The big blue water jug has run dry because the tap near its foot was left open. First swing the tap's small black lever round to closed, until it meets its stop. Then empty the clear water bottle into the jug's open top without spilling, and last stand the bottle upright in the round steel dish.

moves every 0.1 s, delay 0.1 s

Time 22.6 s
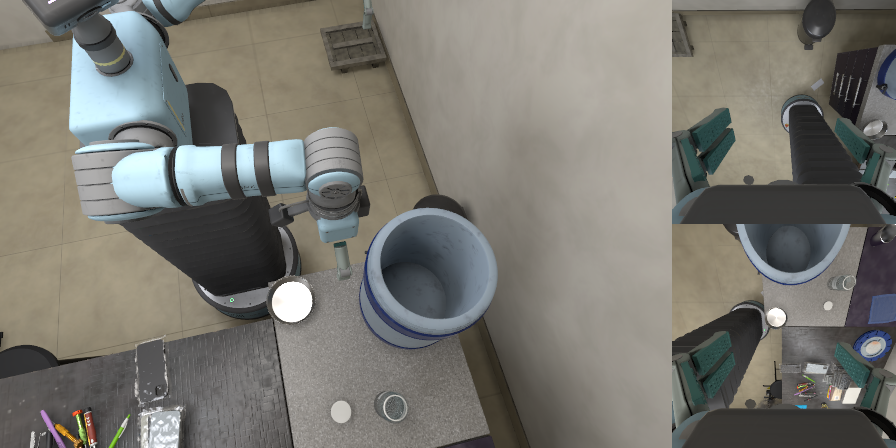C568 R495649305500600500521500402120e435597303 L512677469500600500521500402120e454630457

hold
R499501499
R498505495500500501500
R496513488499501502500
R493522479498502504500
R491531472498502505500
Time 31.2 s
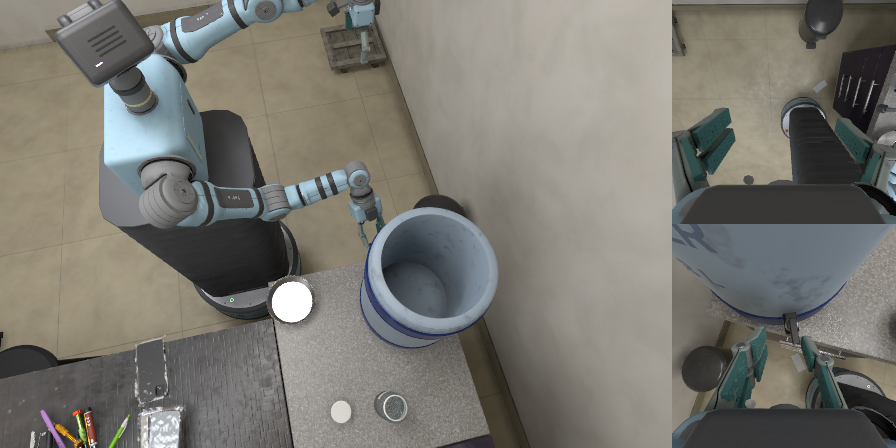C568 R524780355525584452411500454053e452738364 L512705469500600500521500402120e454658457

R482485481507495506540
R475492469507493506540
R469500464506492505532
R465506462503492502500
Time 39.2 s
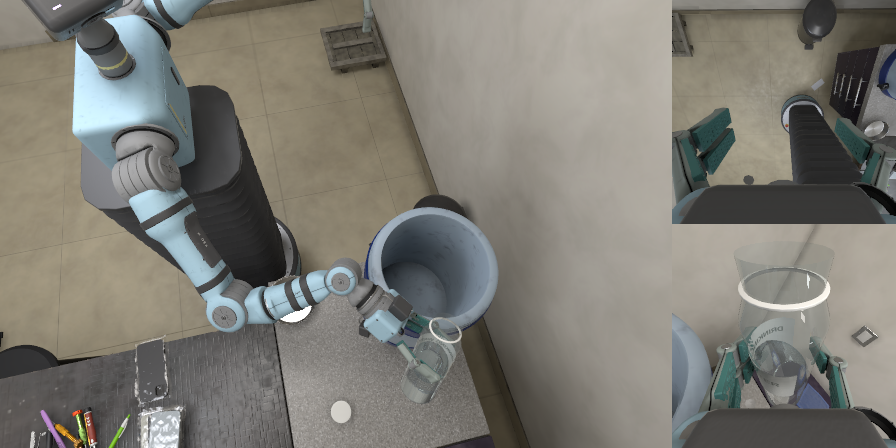C568 R542691264575521437457443430066e444700289 L512679469500600500521500402120e454633457

R499492521483495507500
R499494517483496507500
R498495512483497508500
R498495509483498508500
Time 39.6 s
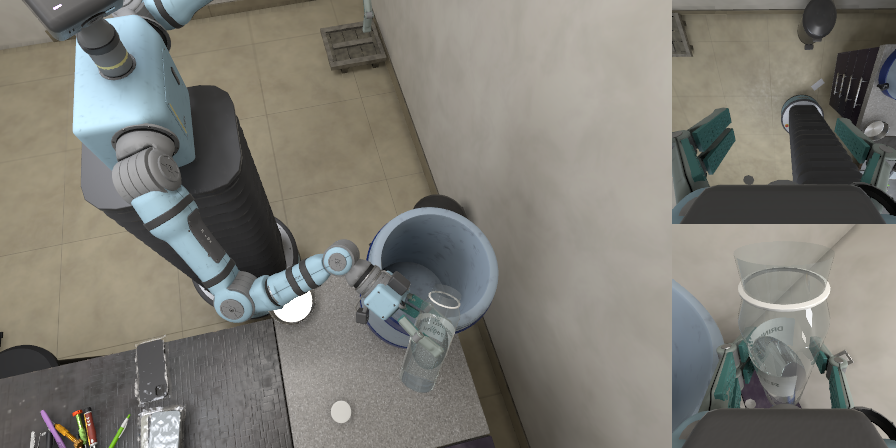C568 R542689272577515437469423444066e444704294 L512679469500600500521500402120e454633457

R498496507483498507500
R498497506483499507500
R498497504485499506500
R498497503486499506500
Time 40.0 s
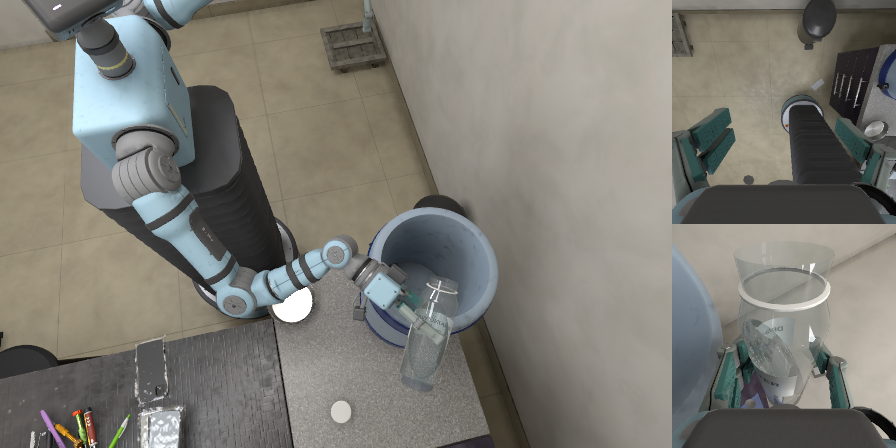C568 R542688274576508436479409464066e444707296 L512679469500600500521500402120e454633457

R499497503487499506500
R499496503488500505500
R499496503488500505500
R499496503488500505500
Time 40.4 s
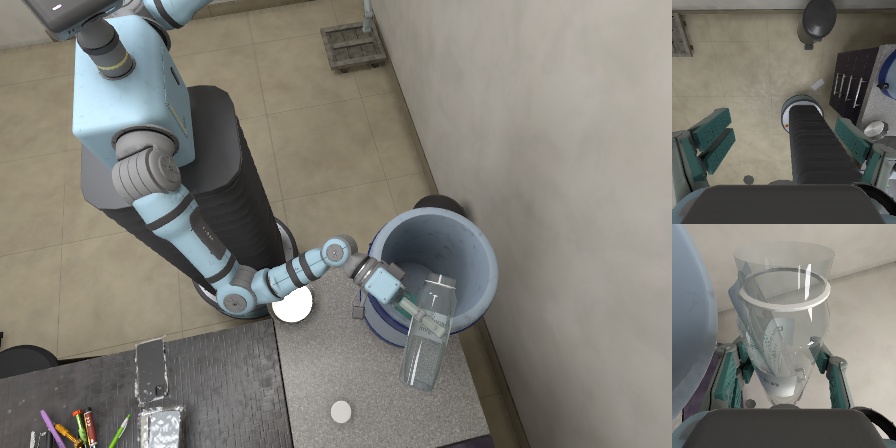C568 R541687275576502435487403482066e443709298 L512679469500600500521500402120e454633457

R499496503488499505500
R499496503488499504500
R499496503489500504500
R499497503489500504500
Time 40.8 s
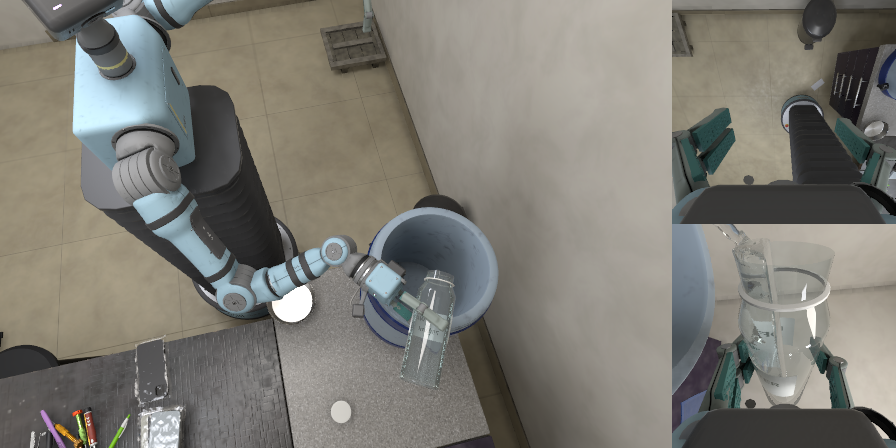C568 R541686276577496436494400499066e443710299 L512679469500600500521500402120e454633457

R500496504488500504500
R500496504488500504500
R500495504489500505500
R500495504489500505500
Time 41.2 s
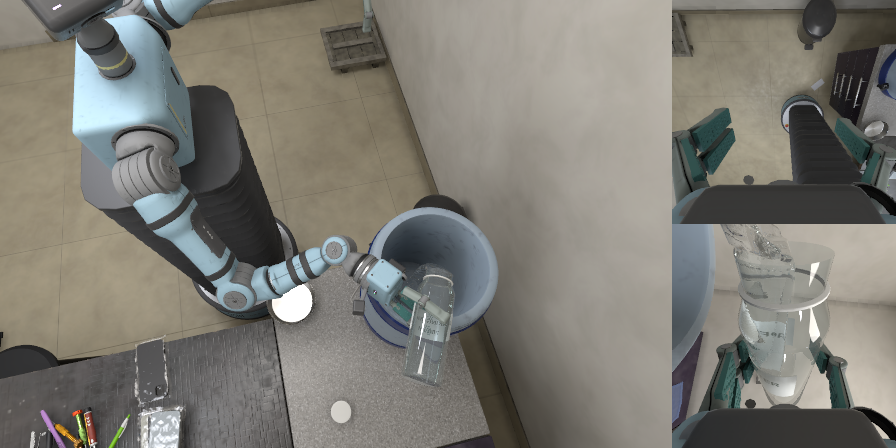C568 R542685277577491437501401516066e442711300 L512679469500600500521500402120e454633457

R500495504488500504500
R500495505487499504500
R500495506486500505500
R501494506485500505500
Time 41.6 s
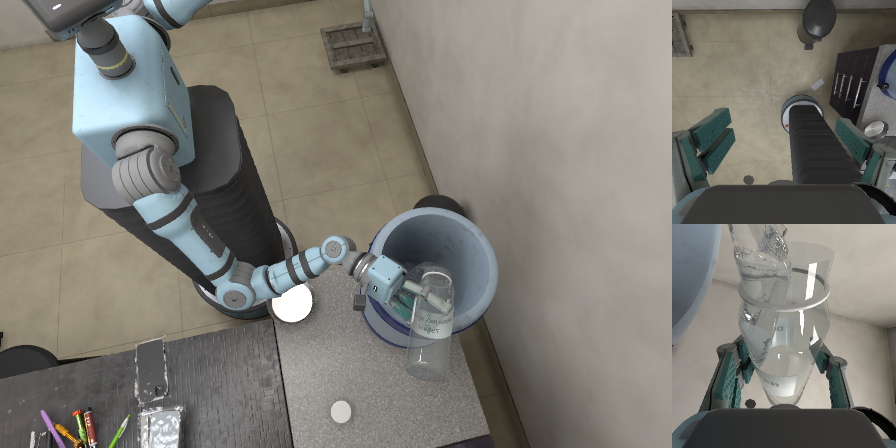C568 R542683279578484440509407535066e442712301 L512679469500600500521500402120e454633457

R502494507484500505500
R502494508483500506500
R502494509483500506500
R502494509483499506500
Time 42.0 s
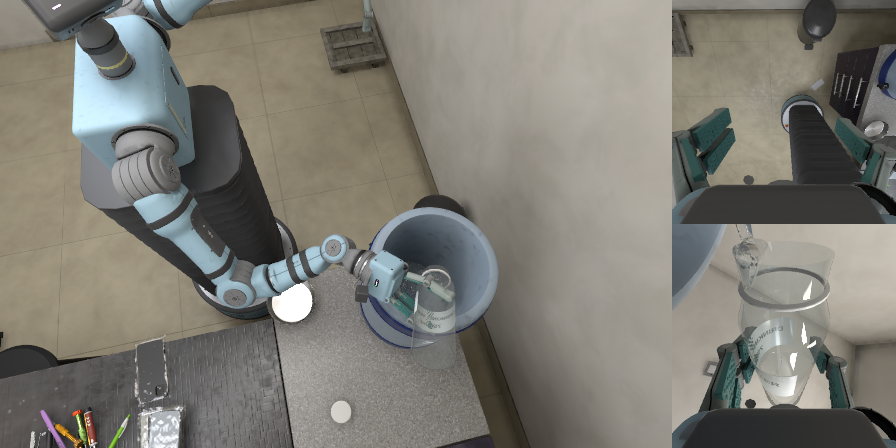C568 R543680283580477444517419557066e442713302 L512679469500600500521500402120e454633457

R502494509483499505500
R501495508484500504500
R501497507488500504500
R501497505491500503500
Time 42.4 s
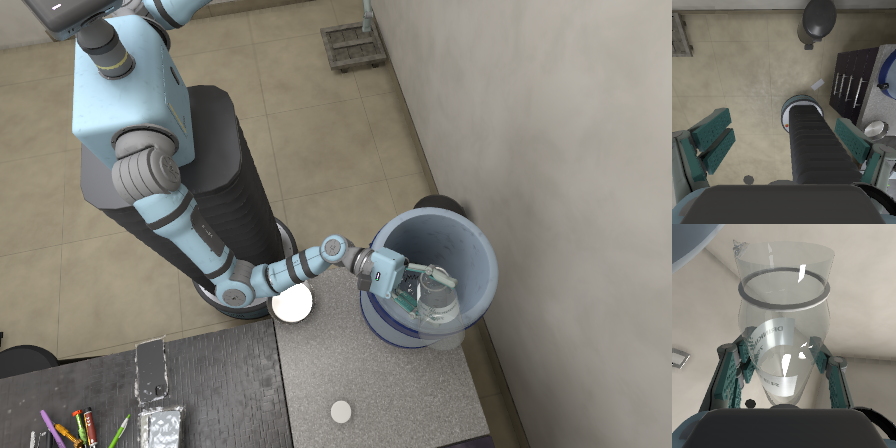C568 R544679286582471450522436573066e441713302 L512679469500600500521500402120e454633457

R501498503
R500499501498500500500
hold
hold
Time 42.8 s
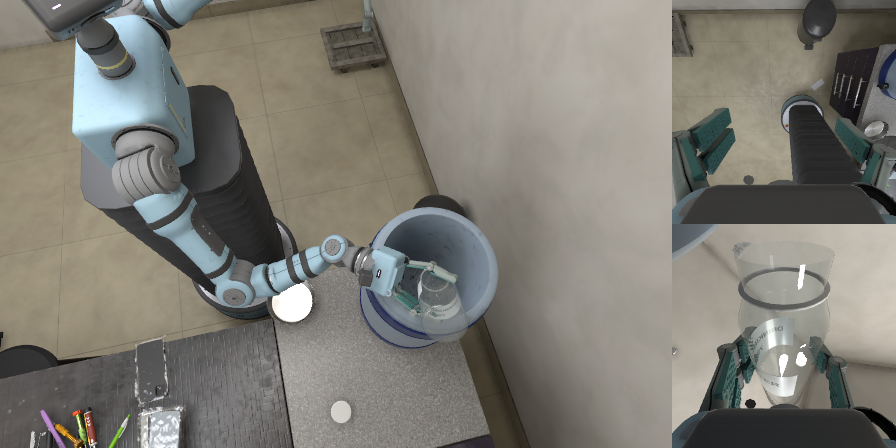C568 R544678287582470451523439576066e441713302 L512679469500600500521500402120e454633457

hold
R496500500505499498500
R492501500510499496500
R489501500513499494500
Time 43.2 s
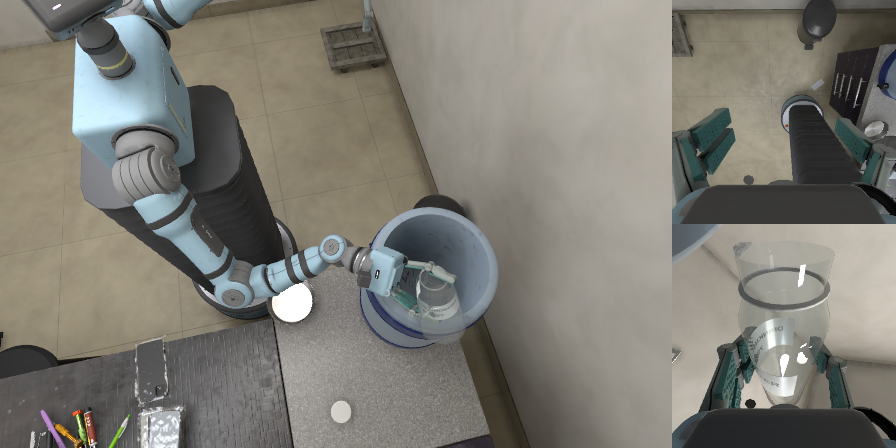C568 R542678287582471450520433572066e440714302 L512679469500600500521500402120e454633457

R487501501515499492500
R486502501517499491500
R485502501517500492500
R485503500517500492500
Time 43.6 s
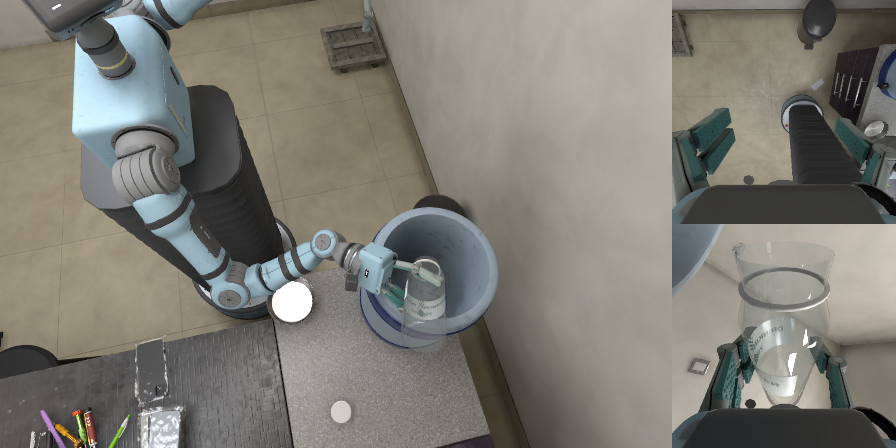C568 R537679287579474445510417554066e437715302 L512679469500600500521500402120e454633457

R485504500517499491500
R484504501516499491500
R483505501516499492500
R482505501516499492500
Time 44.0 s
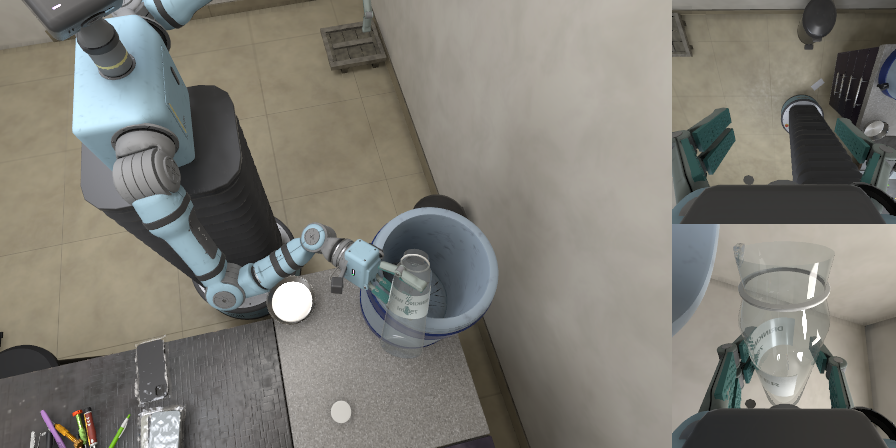C568 R530681288578478441498405532066e433716301 L512679469500600500521500402120e454633457

R481507502517499492500
R478509503517499492500
R477510503516499492500
R475511503516499492500
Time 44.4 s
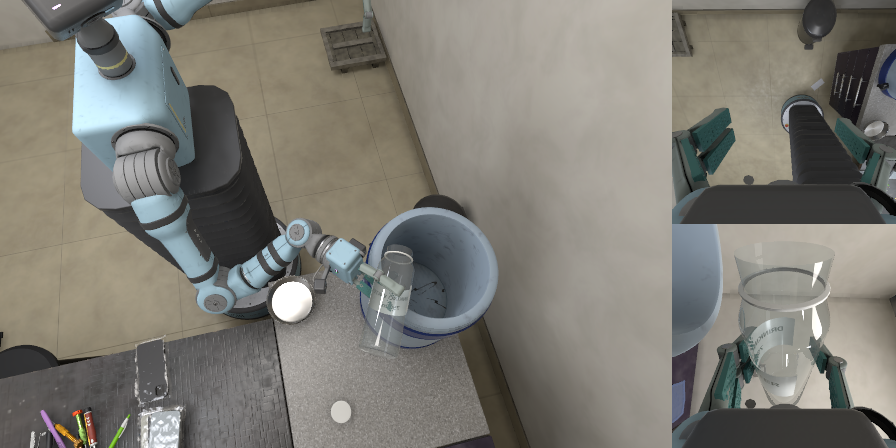C568 R520685289577484438486401508066e427717299 L512679469500600500521500402120e454633457

R473514503517499492500
R472517504517499493500
R470521505517498493500
R470524505517498494500
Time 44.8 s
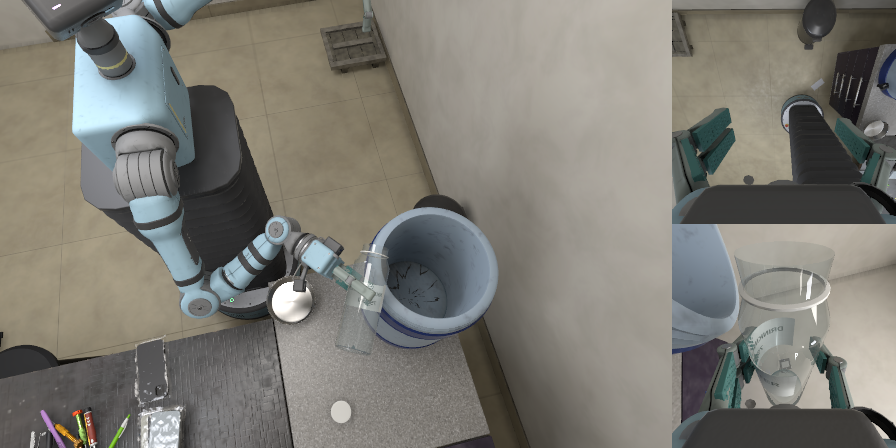C568 R508693291578492438475405482066e416718297 L512679469500600500521500402120e454633457

R471526505517498494500
R473529506518497495500
R475531506518496496500
R476531506518496496500
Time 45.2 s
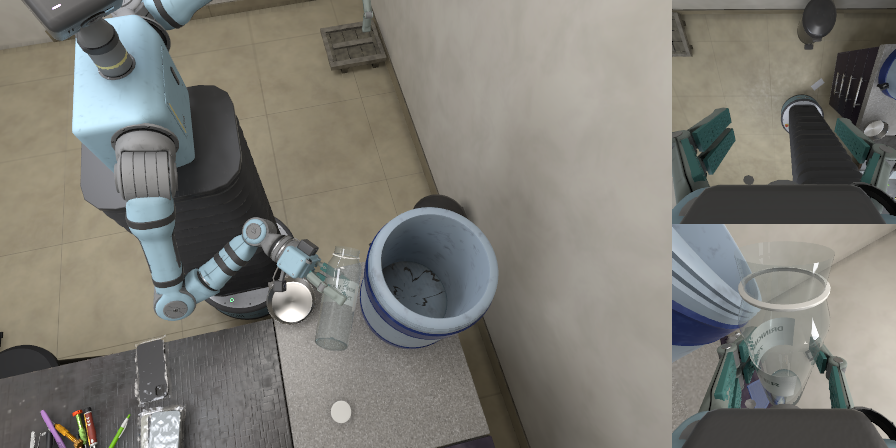C568 R497704294580501441470415458066e401717296 L512679469500600500521500402120e454633457

R477533507518496497500
R478533508518496497500
R478534508518496497500
R479534508518496498500
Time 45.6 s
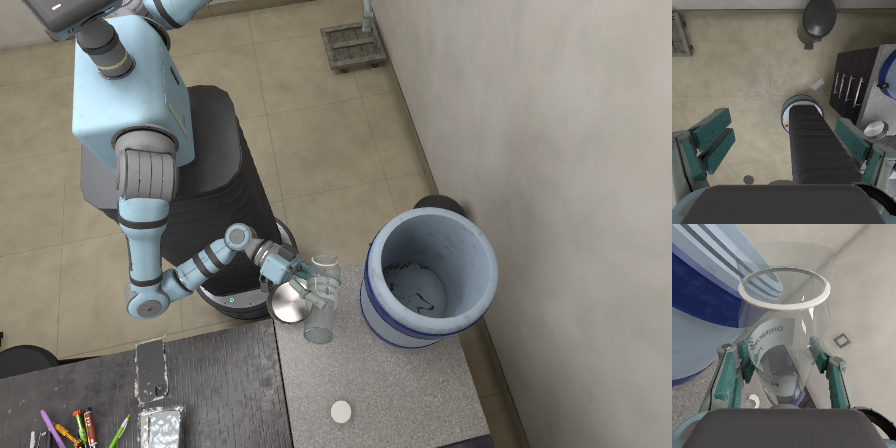C568 R487718297584511447468431435066e387715297 L512679469500600500521500402120e454633457

R479534509518495499500
R480533509518495499500
R480533509518495499500
R480533509519495500500
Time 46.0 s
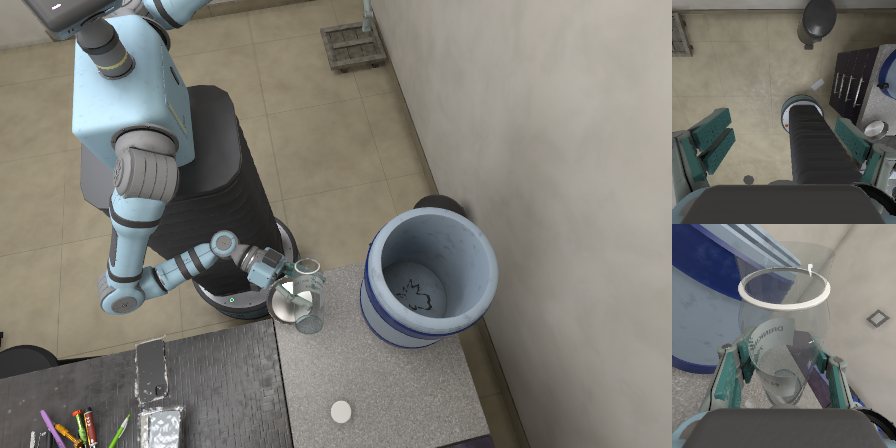C568 R478732301588521457471451417066e375710299 L512679469500600500521500402120e454633457

R481532510519495500500
R481532510518496500500
R481533511518495501500
R482533511519495501500
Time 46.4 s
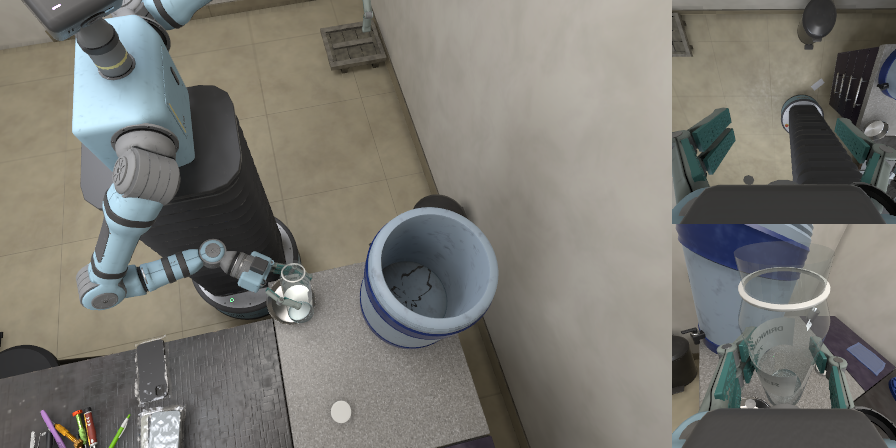C568 R471746306591530470477476406066e368706301 L512679469500600500521500402120e454633457

R483534511518495501500
R485535510516496502500
R487534508513497503500
R492530505508498502500
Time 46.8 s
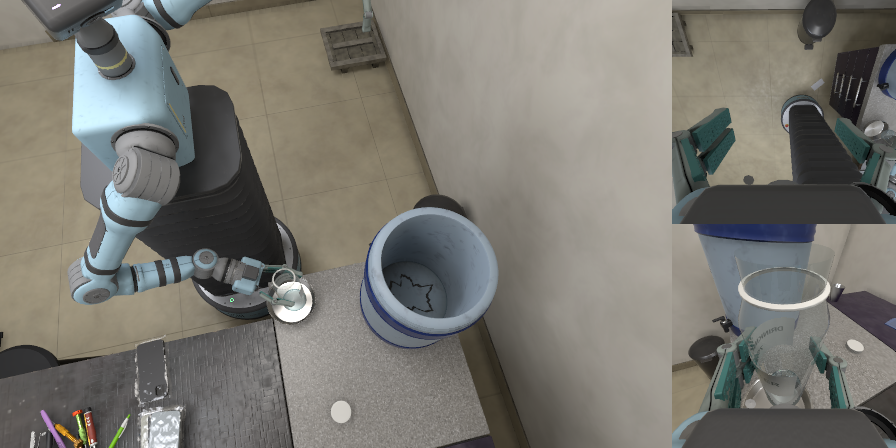C568 R465760310592536482482498402066e365706304 L512679469500600500521500402120e454633457

R497525502
R499515500
hold
hold
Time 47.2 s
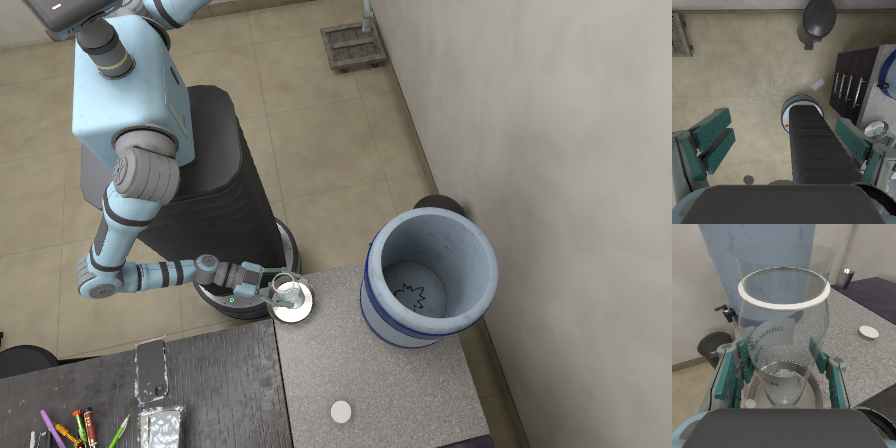C568 R464767311591537484482500402066e366708306 L512679469500600500521500402120e454632457

hold
R500505500
R500512500
R500516500
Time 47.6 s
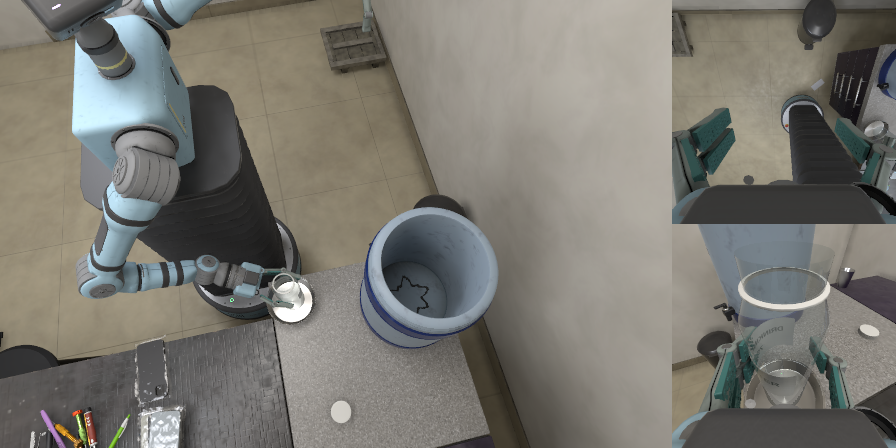C568 R464769311592537484482500402066e367709307 L512679469500600500521500402120e454632457

R500517500
R499515500
R499511500500500501500
R499507500
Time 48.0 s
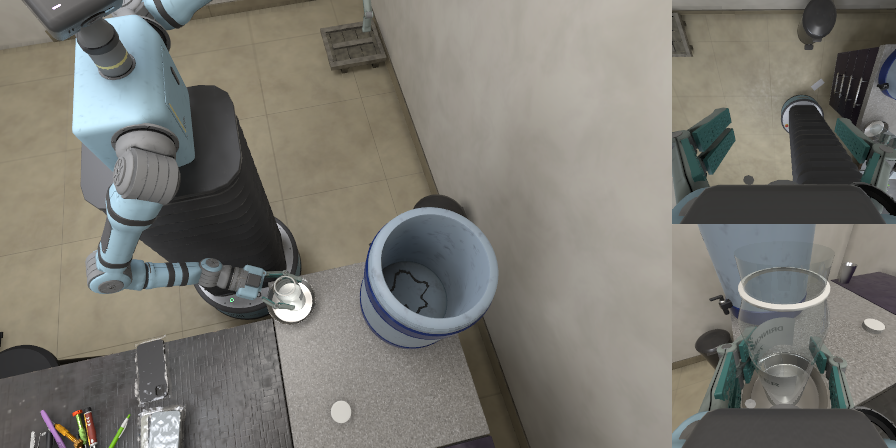C568 R464775311592537484483500402066e369713310 L512679469500600500521500402120e454633457

R499504500500500501526
hold
hold
hold
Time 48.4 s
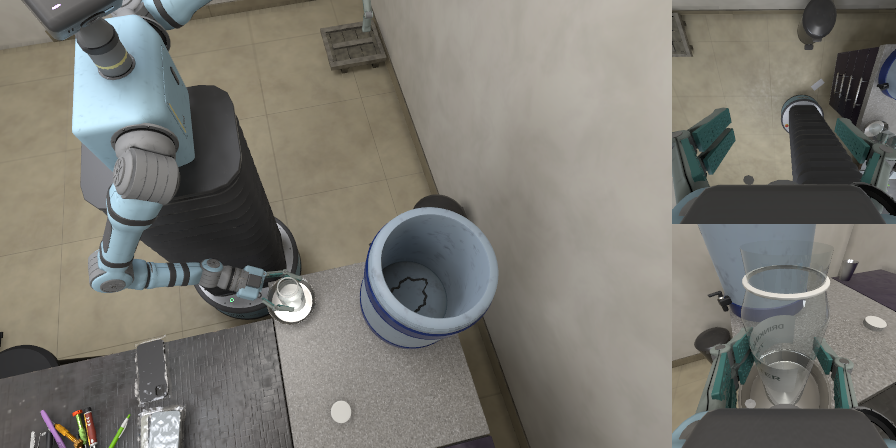C568 R464776311591538484483500402090e369713311 L512679469500600500521500402120e454633457

hold
hold
R499500500500500500528
R493499501
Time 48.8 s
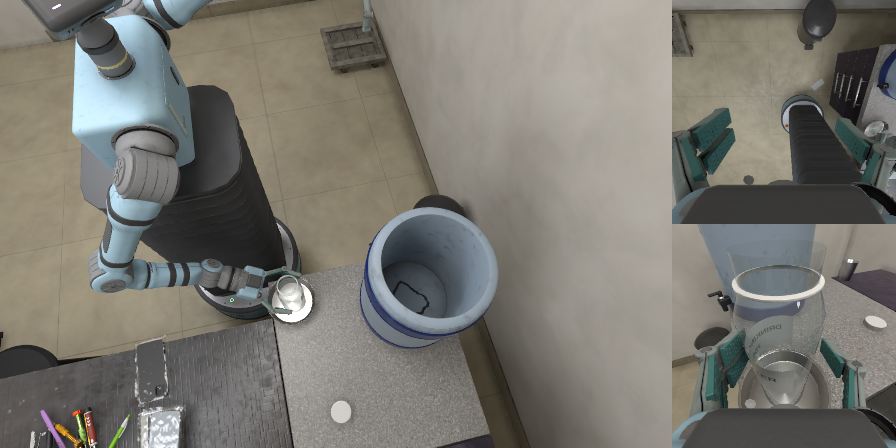C568 R464776311591538484483500402092e369713311 L512679469500600500521500402120e454633457

R486499502
R476498504
R468496505
R463494506
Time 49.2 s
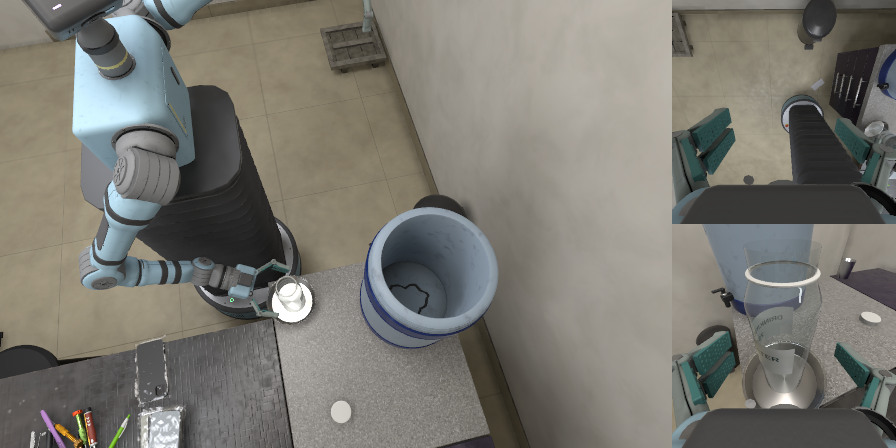C568 R454775312591538484482500402120e362709313 L512679469500600500521500402120e454633457

R462493507
R468494506
R476495504
R486497502500499499500
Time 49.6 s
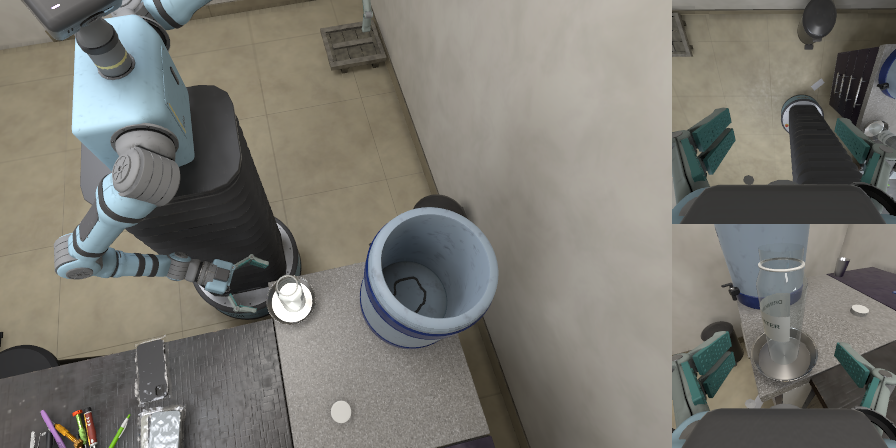C568 R440773315591538484482500402120e354702316 L512679469500600500521500402120e454633457

hold
hold
hold
hold
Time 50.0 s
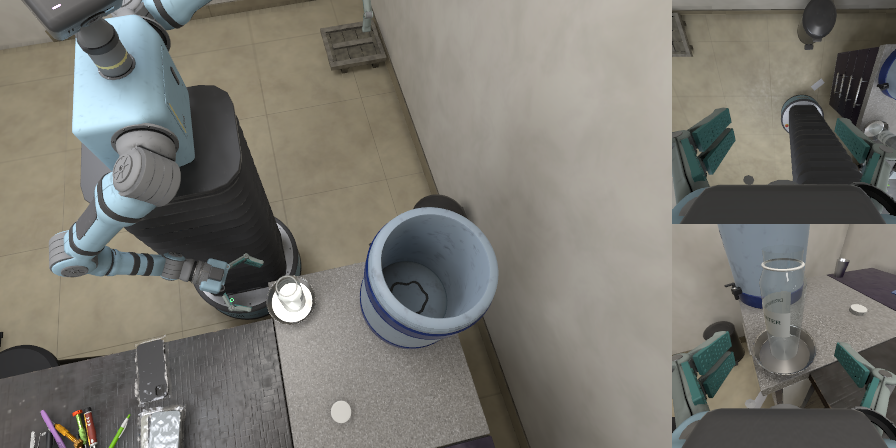C568 R439773315591538484483500401120e354701316 L512679469500600500521500402120e454632457

hold
hold
hold
hold
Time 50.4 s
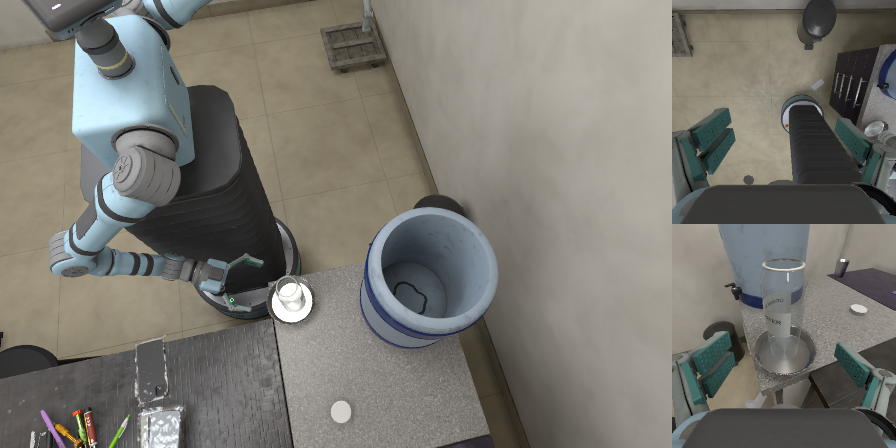C568 R439773315591537484483500401120e354701316 L512679469500600500521500402120e454632457

hold
hold
hold
hold
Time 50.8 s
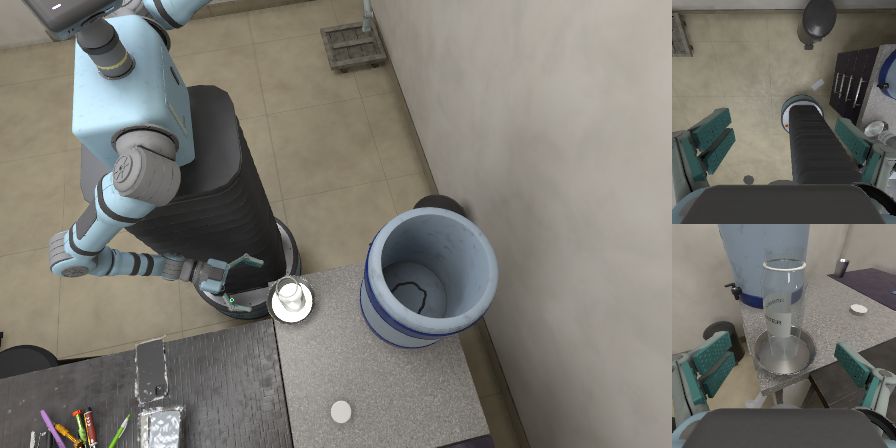C568 R439773315591537484483500401120e354701316 L512679469500600500521500402120e454632457

hold
hold
hold
hold
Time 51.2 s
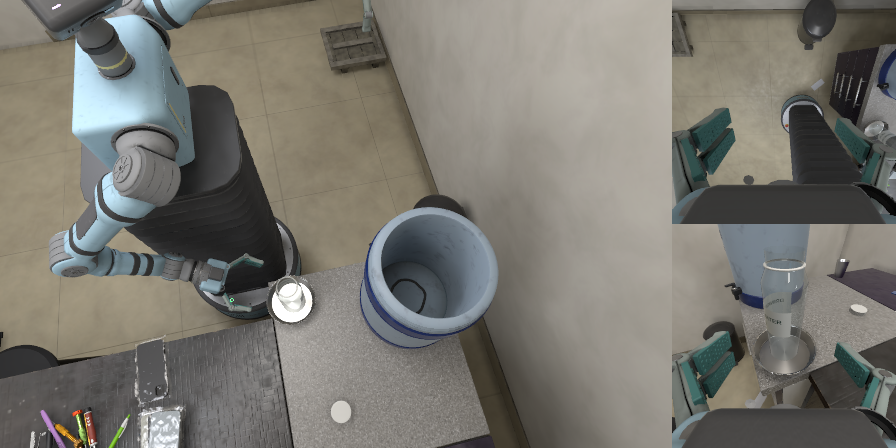C568 R439773315591537484483500401120e354701316 L512679469500600500521500402120e454632457

hold
hold
hold
hold
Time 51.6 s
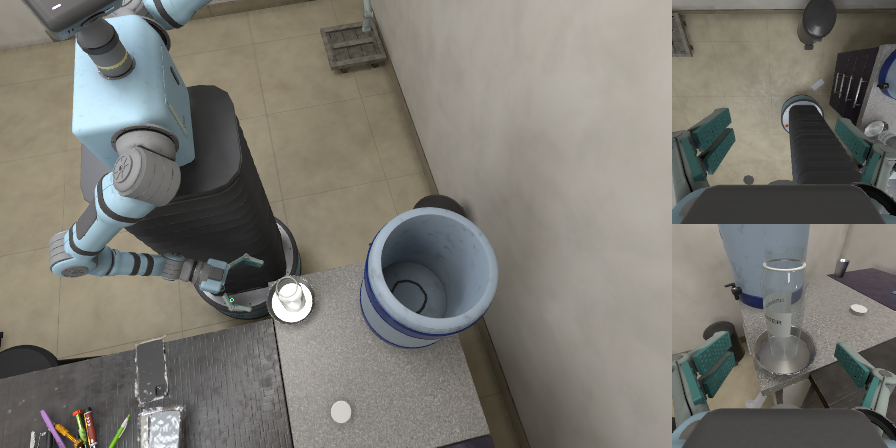C568 R439773315591537484483500401120e354701316 L512679469500600500521500402120e454632457

hold
hold
hold
hold
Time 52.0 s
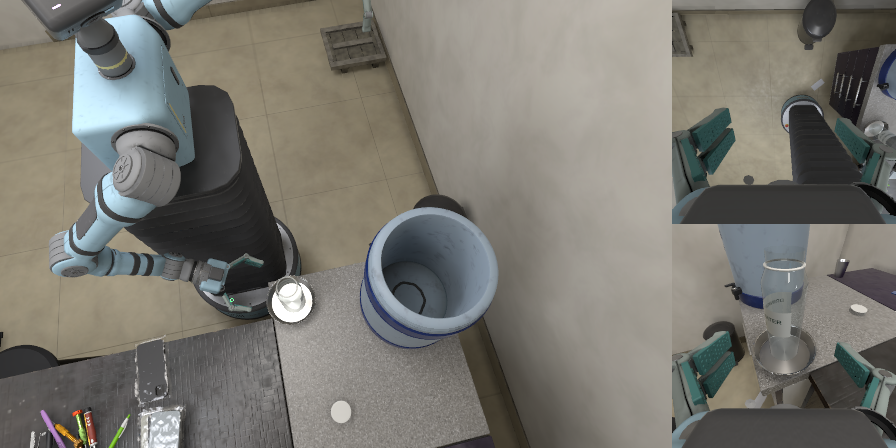C568 R439773315591537484483500401120e354701316 L512679469500600500521500402120e454632457

done
